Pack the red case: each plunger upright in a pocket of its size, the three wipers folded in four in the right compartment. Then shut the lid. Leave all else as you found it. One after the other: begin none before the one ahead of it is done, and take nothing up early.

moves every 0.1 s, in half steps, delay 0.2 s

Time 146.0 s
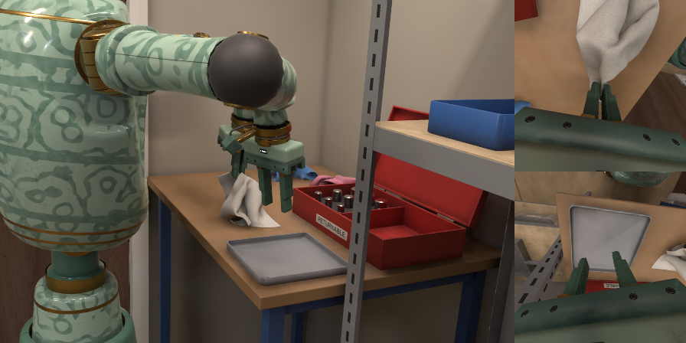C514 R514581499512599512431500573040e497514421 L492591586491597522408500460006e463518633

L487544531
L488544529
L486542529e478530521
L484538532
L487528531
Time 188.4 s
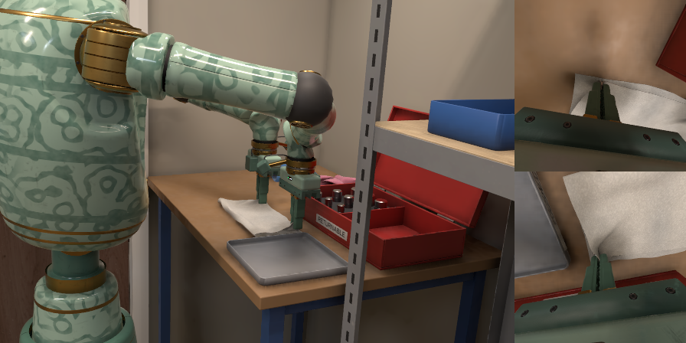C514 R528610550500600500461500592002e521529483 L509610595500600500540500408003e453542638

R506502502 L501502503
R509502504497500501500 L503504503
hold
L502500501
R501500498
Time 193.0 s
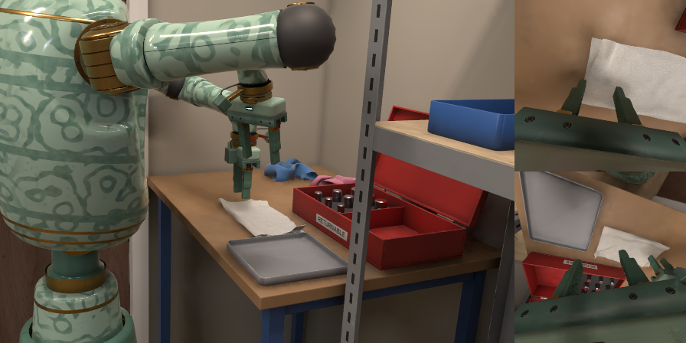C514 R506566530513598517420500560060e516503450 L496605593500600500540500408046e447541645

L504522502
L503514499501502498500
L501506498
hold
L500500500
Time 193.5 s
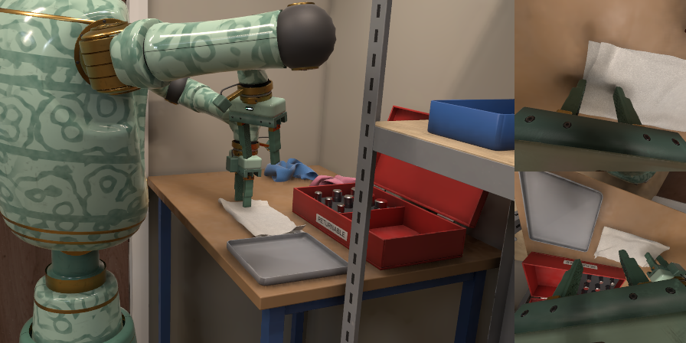C514 R506566530513598517420500560060e516503450 L497610594500600500539500408046e447544644

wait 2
L498500499
L498504499
L500506500
L500504500500500500497
L498506499
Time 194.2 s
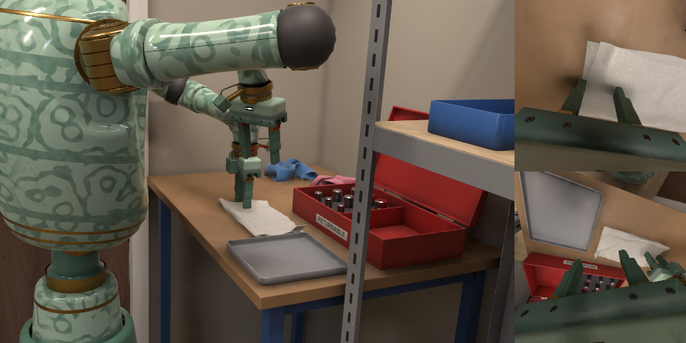C514 R506566530513598517420500560060e516503450 L497611593500600500539500408046e447545644

hold
hold
L500504500498500499490
L500504500498500499490
L498504499500500500490
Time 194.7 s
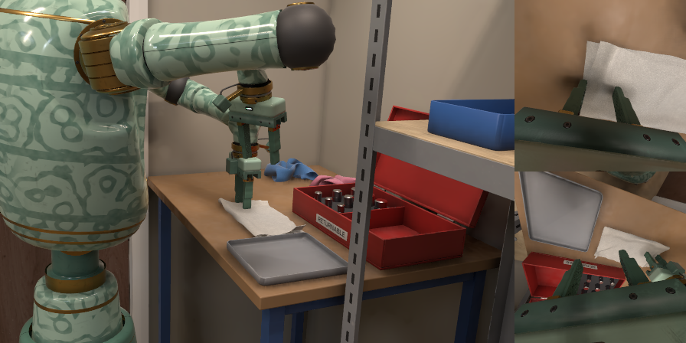C514 R506566529513598517420500560060e516503450 L497611593500600500539500408034e447545643

L498504499500500500490
L498504499500500500490
L499504502499500502490
L500504500499500502490
L498504499500500500493
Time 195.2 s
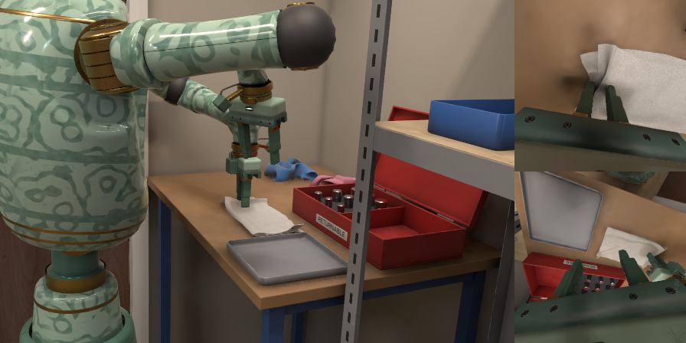C514 R506566529513598517420500560060e516503450 L497611593501600500539500408014e447545644

L497506501500500500495
L497506501
L497504501
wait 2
L497506501
L497506501500498500490
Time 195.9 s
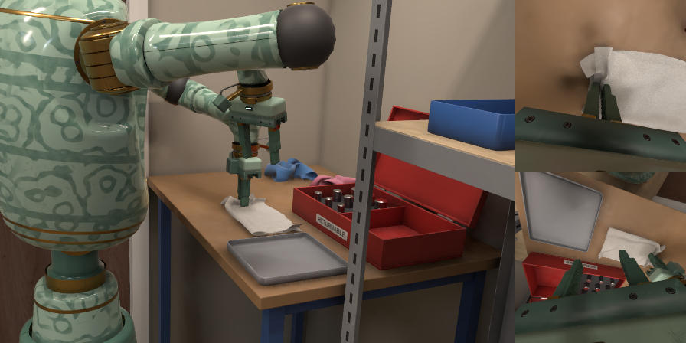C514 R506566529513598517420500560060e516503450 L497611593500600500539500408006e447545643

hold
L497506501500500500500
hold
L497504503
hold
hold
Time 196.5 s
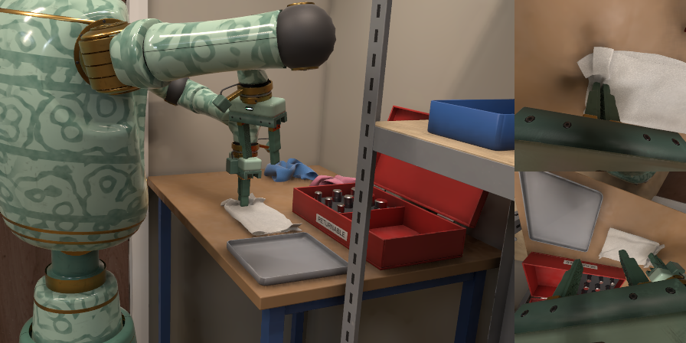C514 R506566529513598517420500560060e516503450 L497611593501600500539499408003e447545644

hold
L500496500
L500492500
L499486497
L500480496
L502476496
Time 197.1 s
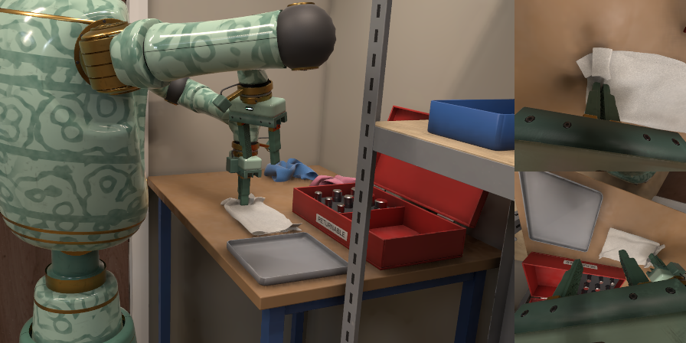C514 R506566530513598517420500560060e516503450 L497610593500600500539500408003e447544644

L502476496501500503500
L501480498
L499486497
L499492497
hold
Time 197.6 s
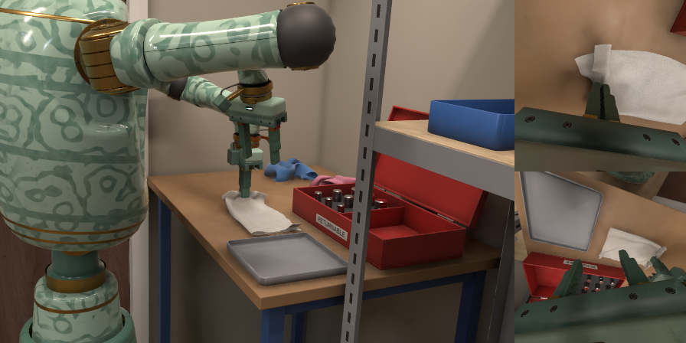C514 R506566530513598517420500560060e516503450 L498605593499600500539501408003e448541644

hold
hold
L500490500
L501480498
L502468494
L503460493
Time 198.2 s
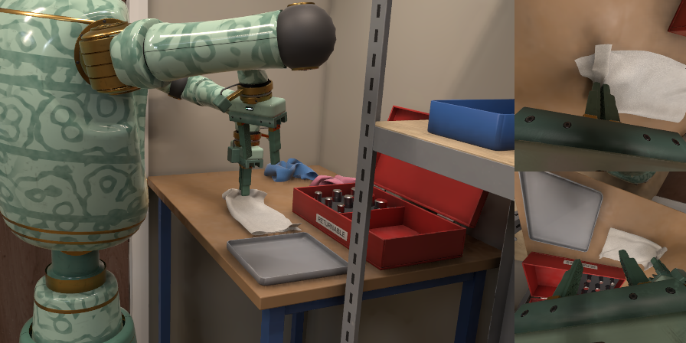C514 R506566530513598517420500560060e516503450 L498603592499600500539501408003e449540644

L503456493
L503456493
L505456493
L505456493
L503456493498500499500
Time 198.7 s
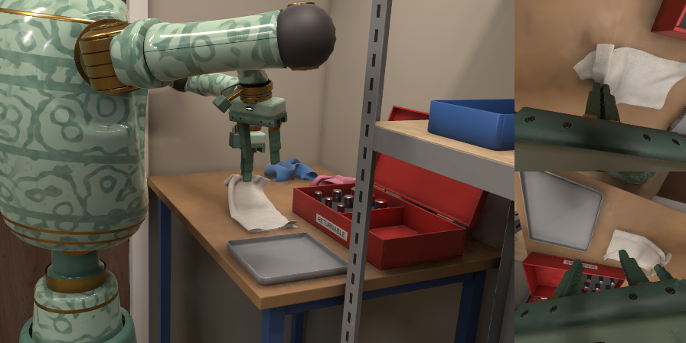C514 R506566530513598517420500560060e516503450 L498593591500600500539500408003e451534644

L503458493
L502464494
L502474496
L501486498
hold
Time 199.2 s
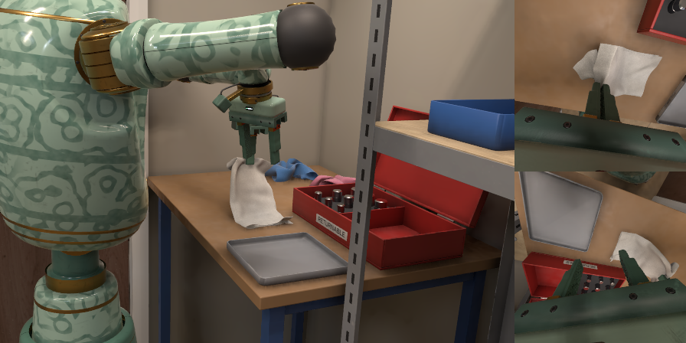C514 R506566530513598517420500560060e516503450 L500582589500600500539500408003e453528644

hold
hold
L502488501
L504474500
L506458500
L508448501
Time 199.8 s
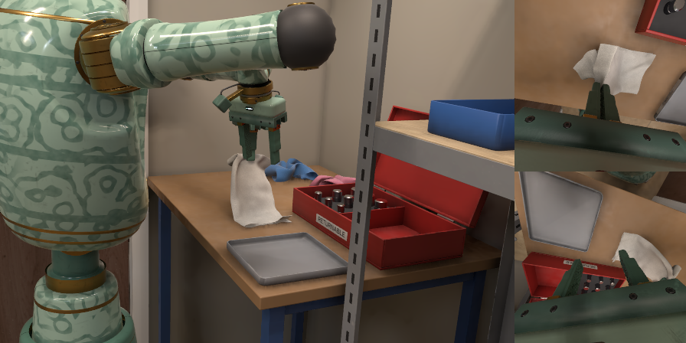C514 R506566530513598517420500560060e516503450 L500579589500600500539500408003e453527644

L508442501501498498500
L508442501
L510442502502500501500
L510442502
L510444502
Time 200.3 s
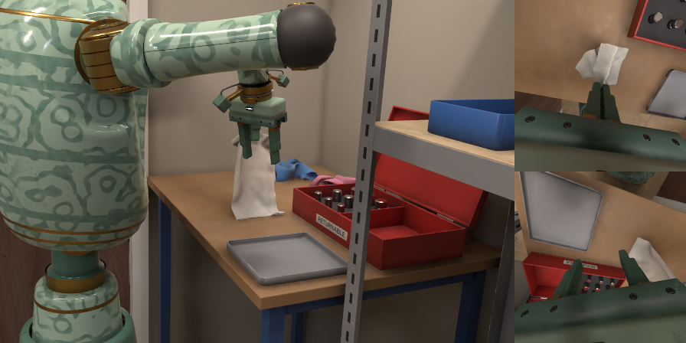C514 R506566530513598517420500560060e516503450 L502566589501600500540500408003e455518643

L509444504
L512446512500494500500
L516452518500490500500
L520456526500486500500
L522458531500484500500
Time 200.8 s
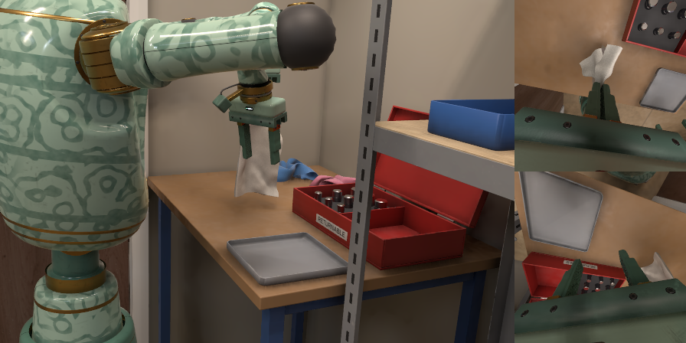C514 R506566530513598517420500560060e516503450 L505550590500600500541500409003e456507642

L523458534500484500500
L523460534501484498500
L524466536503484499500
L525472539502484501500
L525480543500484500500
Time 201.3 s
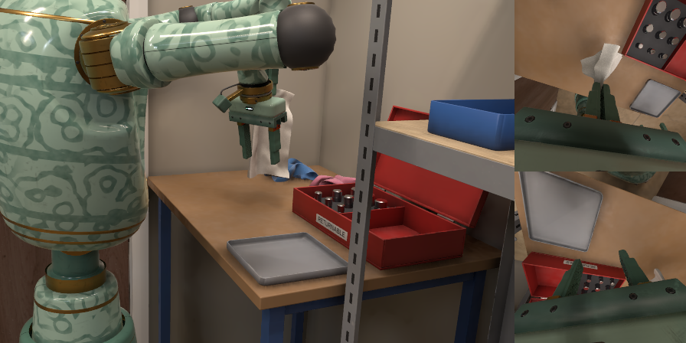C514 R506566530513598517420500560060e516503450 L511539598500600500554500416003e455500641

L525488548501484498500
L524492551501484498500
L526494552500484500500
L526496550502484501500
L525496548503484499500
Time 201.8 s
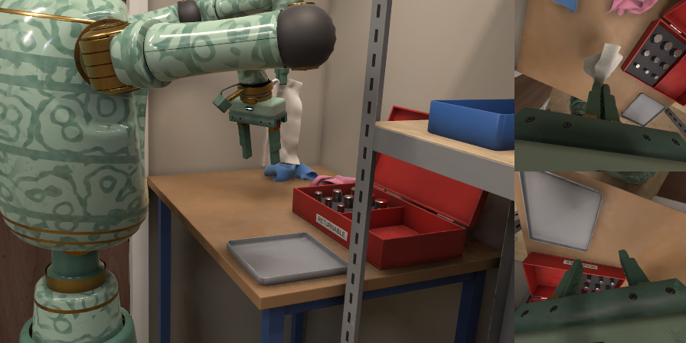C514 R506566530513598517420500560060e516503450 L518534611500600500565500424003e455496640

L519496538501488498500
L514496530501492498500
L506496516
hold
hold
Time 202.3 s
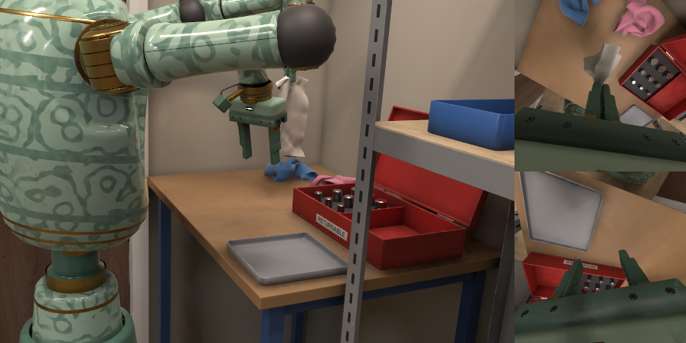C514 R506566530513598517420500560060e516503450 L524533622500600500574500433003e456495638

L498500499500498500500
hold
hold
hold
hold
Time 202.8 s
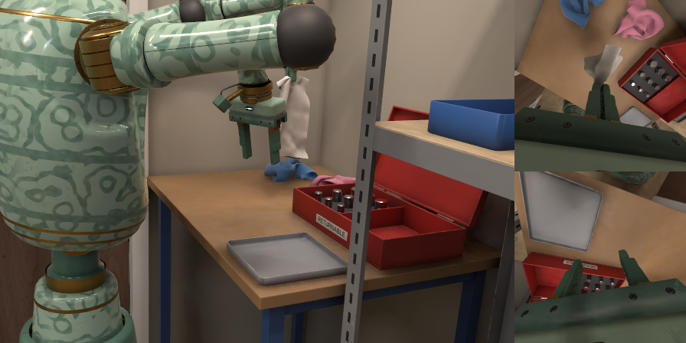C514 R506566530513598517420500560060e516503450 L525533623500600500575500434003e456495638

B501498495
B504493482
B508487466
B511482452
B514478441
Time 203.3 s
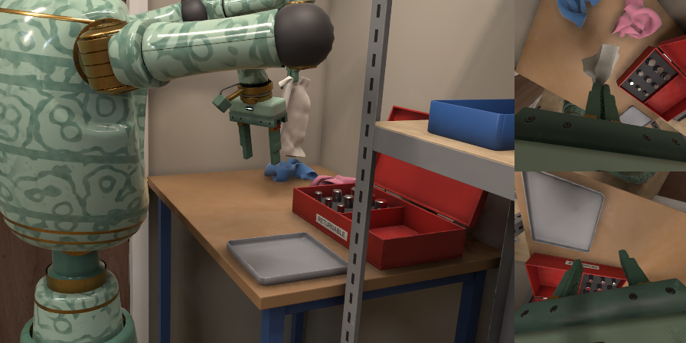C514 R507566527513598516421501562060e515503447 L527533620501600500573500432003e460495636

B515475434
B516473430
B515473431
B514476437
B513479445
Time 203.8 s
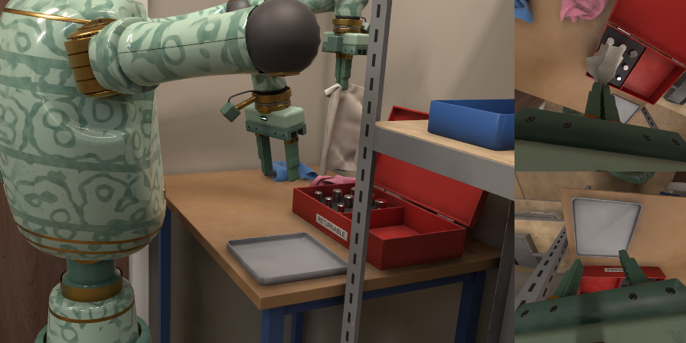C514 R515566496517598513437500578060e505503416 L556533582500600500557500418003e493495613

B510484458
B506490473
B503495488
hold
hold
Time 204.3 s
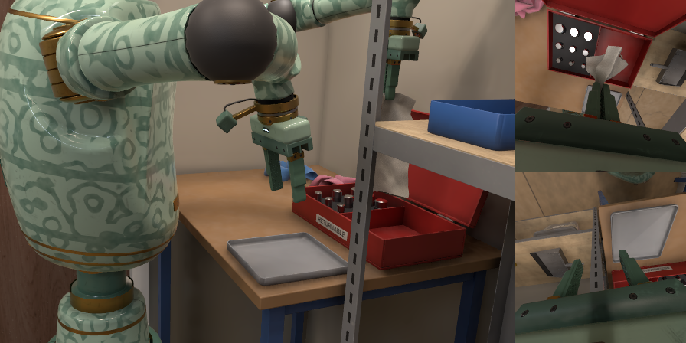C514 R516566469519598510452500588060e492503393 L572533546500600501541501409003e516495589

hold
hold
hold
hold
hold
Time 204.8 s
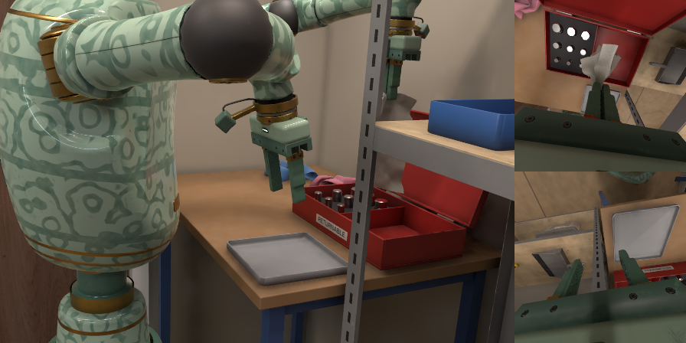C514 R516566469519598510453500588060e492503393 L572533546500600500540500408003e516495588

hold
hold
hold
hold
hold
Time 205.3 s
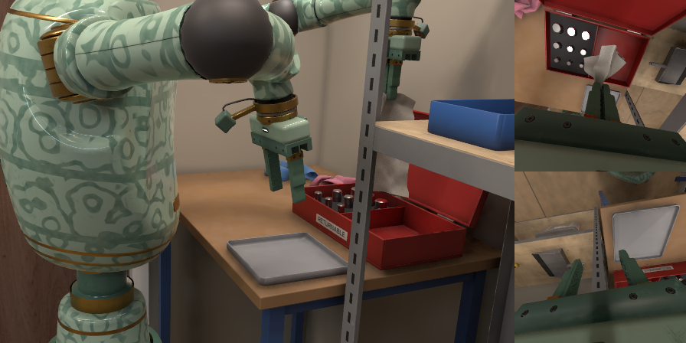C514 R516566469519598510452500588060e492503393 L572533546500600500540500409003e516495588

hold
hold
hold
hold
hold
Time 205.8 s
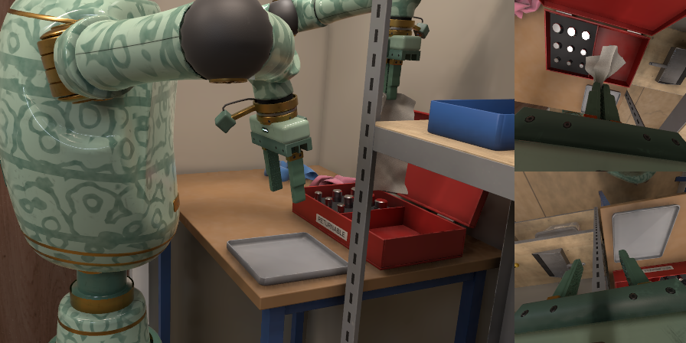C514 R516566469519598510452500588060e492503393 L572533546500600500540500409003e516495588

hold
hold
hold
hold
hold
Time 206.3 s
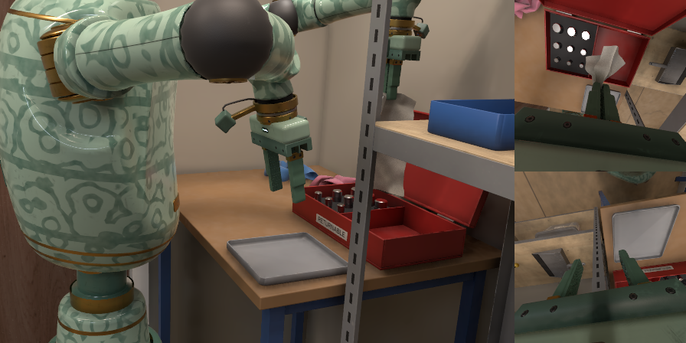C514 R516566469519598510452500588060e492503393 L572533546500600500540500409003e516495588

hold
hold
hold
hold
hold
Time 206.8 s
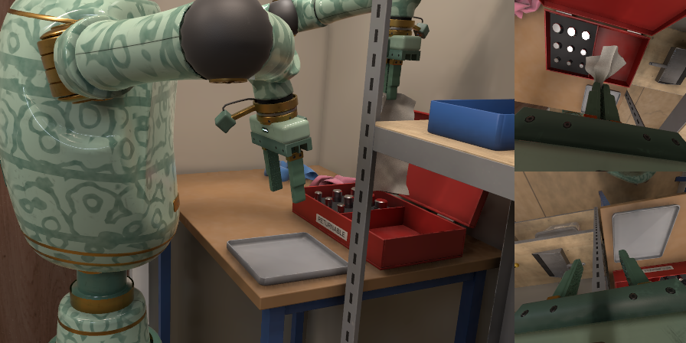C514 R516566469519598510452500588060e492503393 L572533546500600500540500409003e516495588

hold
hold
hold
hold
hold
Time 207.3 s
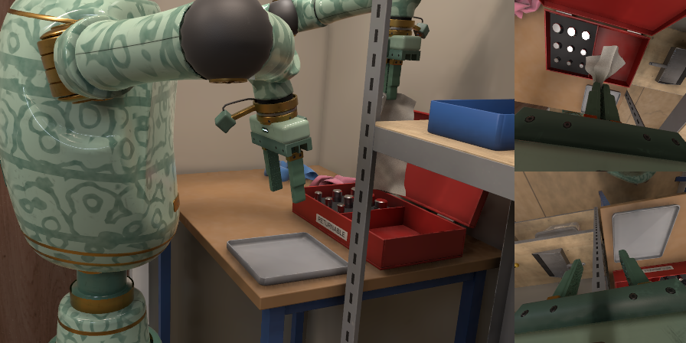C514 R516566469519598510452500588060e492503393 L572533546500600500540500409003e516495588

hold
hold
L499508502498498499500
L498518504496496498500
L500530506496494498500
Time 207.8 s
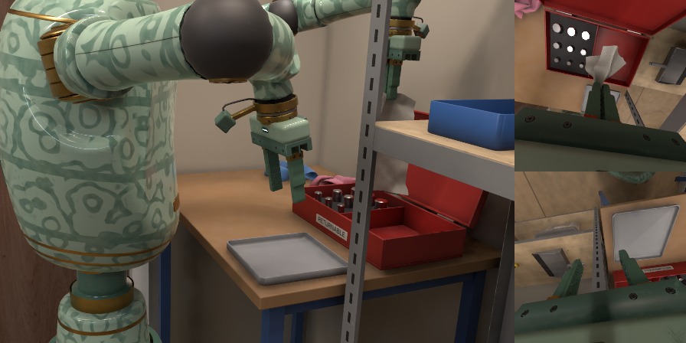C514 R516566469519598510452500588060e492503393 L572533546500600500540500409003e516495588

L499538508494492500500
L499540508492492499500
L497542507493492497500
L498542504493494497500
L500542500493496497500
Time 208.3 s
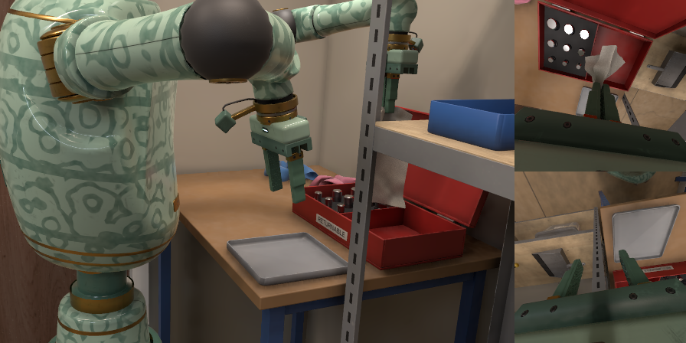C514 R516566469519598510452500588060e492503393 L572542547502600496546496411003e516501594

L503542497493498497500
L505542493491500496500
L505538487491500496500
L508536482491502496500
L510532476491502496500
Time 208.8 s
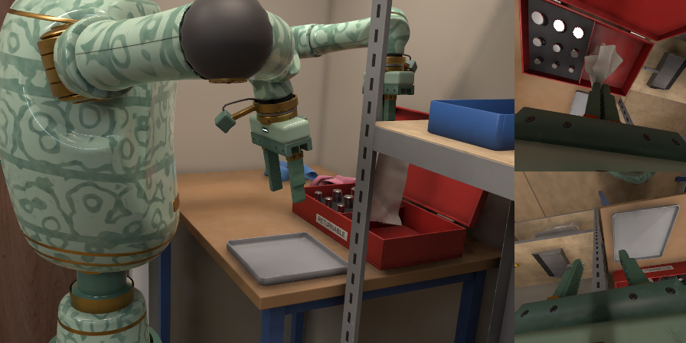C514 R516566469519598510452500588060e492503393 L573553547505599489548488413003e516511599

L510532472492502494500
L511530470493502495500
L511530470493502495500
L511530470491502496500
L512530472491502496500
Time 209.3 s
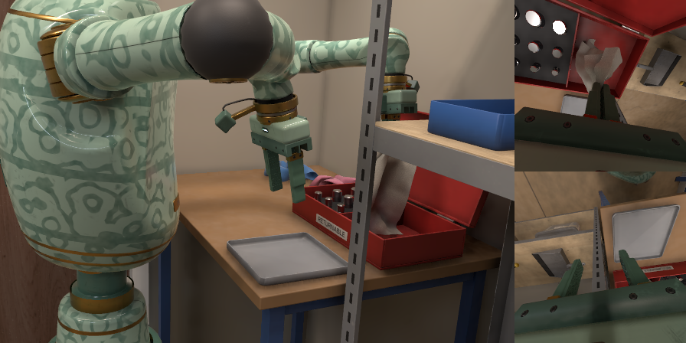C514 R516566469519598510452500588060e492503393 L576562541508598482547480414003e517518596

L512530472492502494500
L511530470493502495500
L511530470493502495500
L511530470492502494500
L512530471491502496500
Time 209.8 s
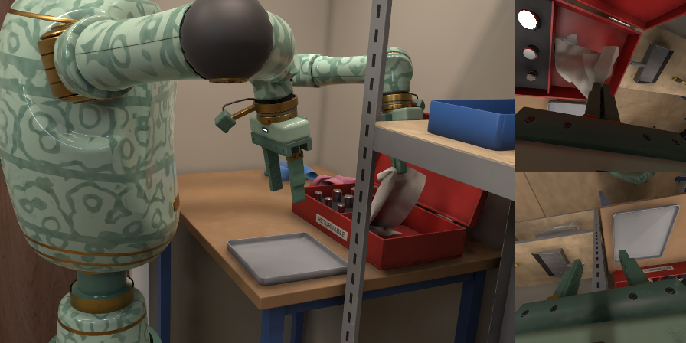C514 R516566469519598510452500588060e492503393 L579571533511596475544472415003e517525592

L512530472491502496500
L510528472492502494500
L511528470493502495500
L511530470493502495500
L511528470492502494500
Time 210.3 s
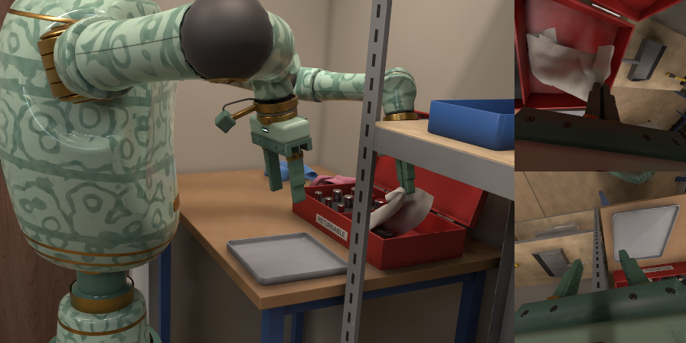C514 R516566469519598510452500588060e492503393 L583579525514593467541464416003e518532586

L513524469493502495500
L514520467493504495500
L510514472496504494500
L507510479497504497500
hold
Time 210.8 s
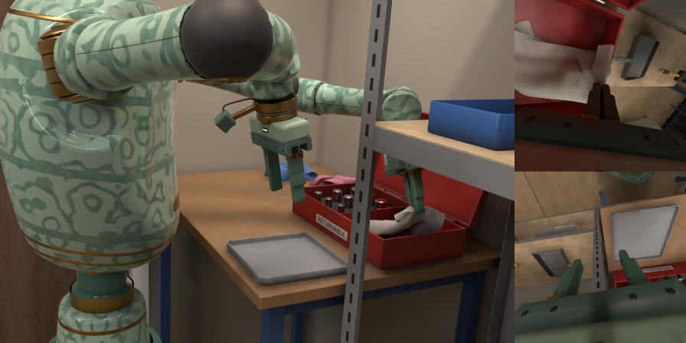C514 R516566469519598510452500588060e492503393 L586587516516591461537458417003e518536578

hold
L500498500
hold
hold
hold
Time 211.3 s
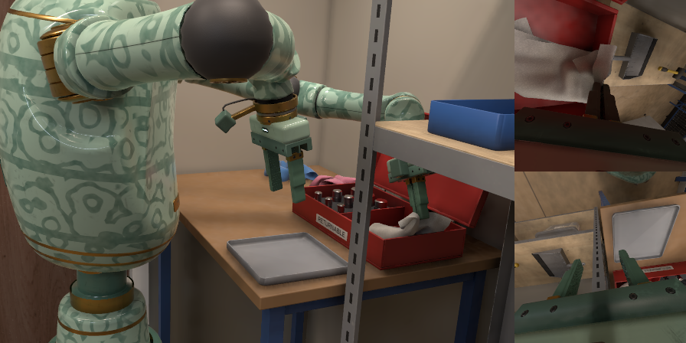C514 R516566469519598510452500588060e492503393 L587588513517590460535456417003e518537575

hold
hold
L500498500
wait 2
L498498499
hold
L498498504
L495500511
L491502520
L488502528
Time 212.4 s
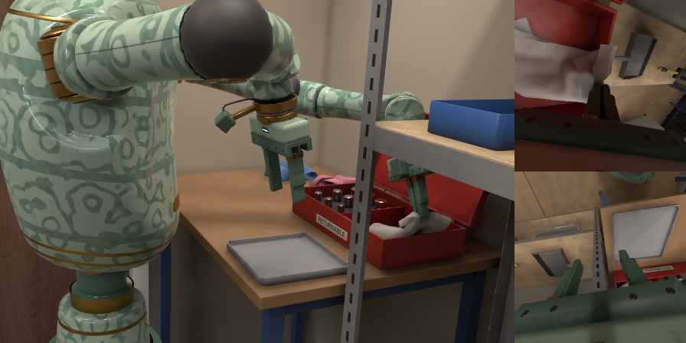C514 R516566469519598510452500588060e492503393 L587588514517590460535456417003e518537575

L487504531501500498500
L487508531
L487514531
L488518529501500503500
L488522528503500503500
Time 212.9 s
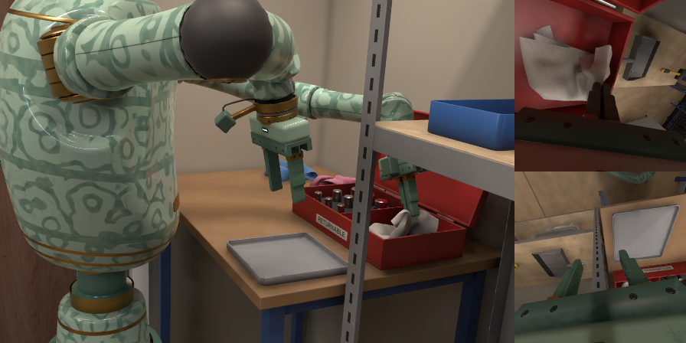C514 R516566469519598510452500588060e492503393 L584590521518590460535456417003e516539584

L487524525504500502500
L487524525504500502500
L489526526506500502500
L491528522507500503500
L491530520507500503500
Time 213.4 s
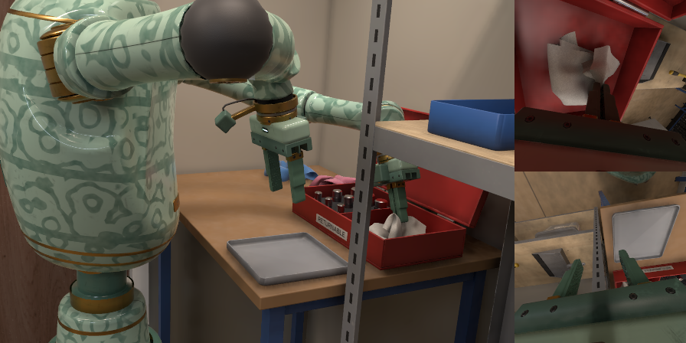C514 R516566469519598510452500588060e492503393 L581596529516591463536460416003e514542590

L491528520507500503500
L491530520507500503500
L492528518508500501500
L495520513506500500500
L497512507504500502500
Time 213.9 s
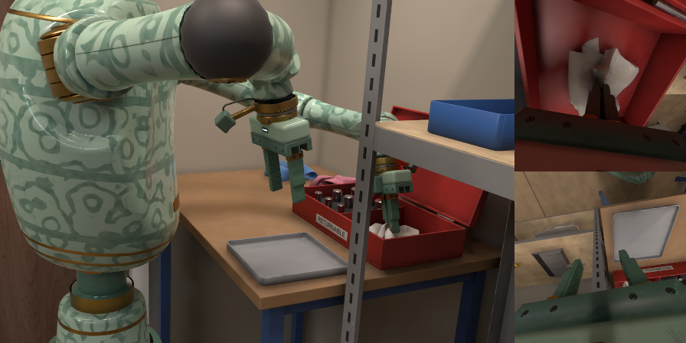C514 R516566469519598510452500588060e492503393 L579605534513594469537467413003e513544591

hold
L497502501
hold
hold
L500494496504500502500
L501488492506500502500
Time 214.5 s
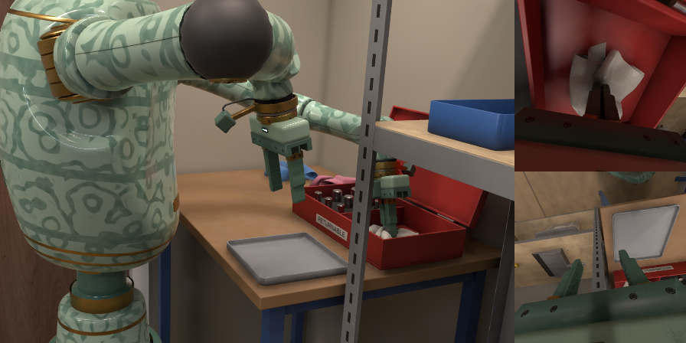C514 R516566469519598510452500588060e492503393 L579607536513595471538469413003e512544591

L505478489507500503500
L506470485511500505500
L506466485513502505500
L505466487513502505500
L504468491515500506500
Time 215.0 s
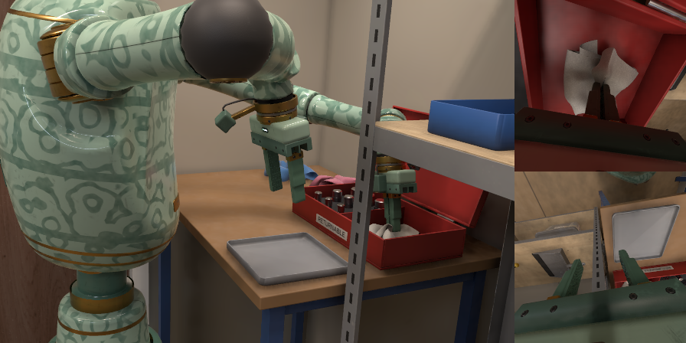C514 R516566469519598510452500588060e492503393 L580602533510597478538476411003e515540587

L502468496518500508500
L497476503520500509500
L493488510518500508500
L491502522517500507500
L488510528513500505500
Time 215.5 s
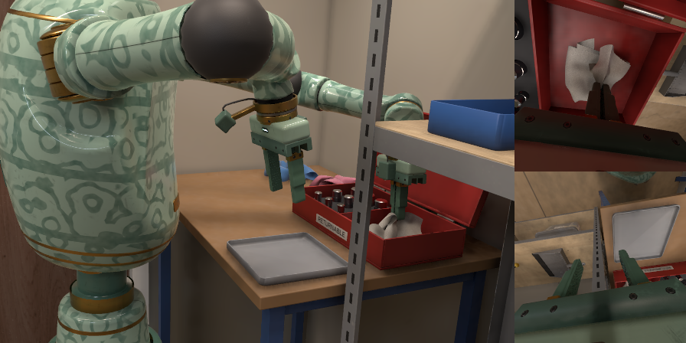C514 R516566469519598510452500588060e492503393 L580595532503600493539493408003e519532576

L489512526509500504500
L490510519507500503500
L494506508506500502500
hold
hold
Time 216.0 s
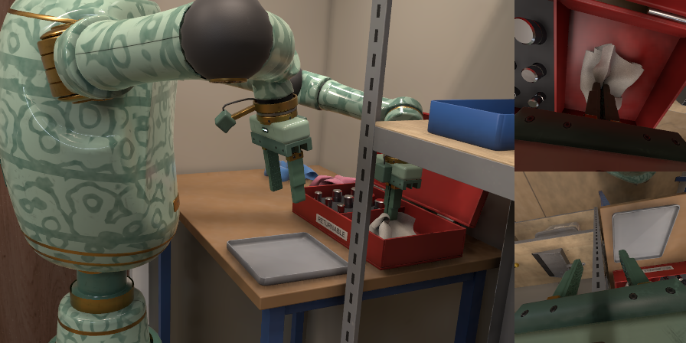C514 R516566469519598510452500588060e492503393 L578597538499600503539503408003e519531576

hold
hold
L500486500498500499500
L501470498496500498500
L500452494493500497500
L501440492493500497500e500482522
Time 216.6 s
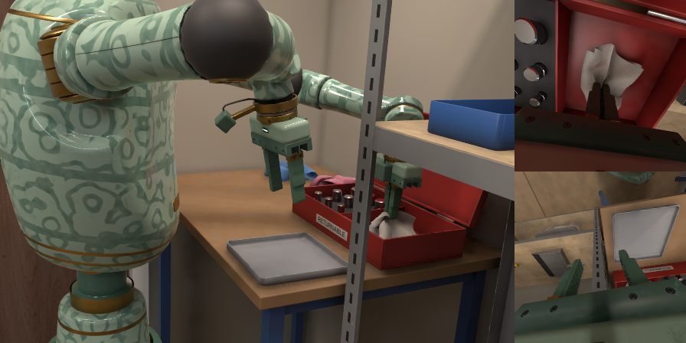C514 R516566469519598510452500588060e492503393 L578595537499600503539503408003e519530576

L501436492493500497500e501480518
L503436493491500496500e504474517
L503436493490500498500
L501436492490500498500
L501436492491500496500
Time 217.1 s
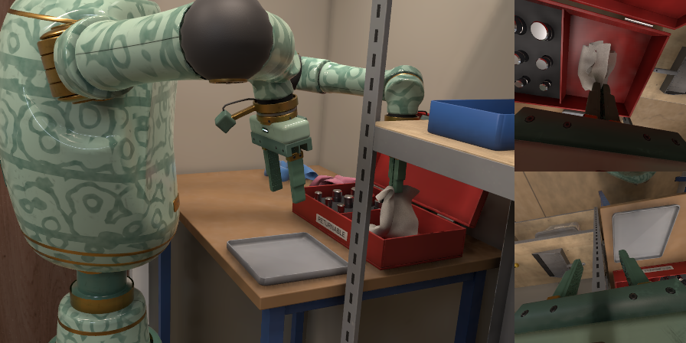C514 R516566469519598510452500588060e492503393 L579579535502600495539494408003e520525581

L501436492493500497500
L500436496494500498500
L496438498496500498500
L494436504
L491436507502500501500
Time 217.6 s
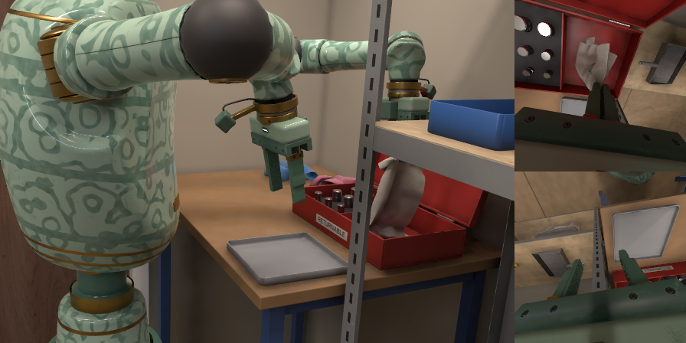C514 R516566469519598510452500588060e492503393 L579562534505599488539487409003e520516584

L488436508
L487438510504500502500
L485442511
L481446509
L469458511503498503500
